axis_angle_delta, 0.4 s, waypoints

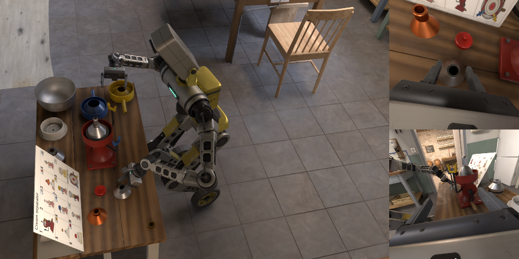R 312 -287 221, 41 91 -7, 91 -41 5, 110. L 489 210 54, 60 -17 -78, -27 -96 0, 56. Base. Camera 802 1161 1643, -39 -53 -76, -86 50 9

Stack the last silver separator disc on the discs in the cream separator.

right position: 0.0 0.0 0.0; rotation: 0.03 -0.11 -0.99 0.1
left position: -0.1 0.0 -0.4
base: 0.0 0.0 0.0
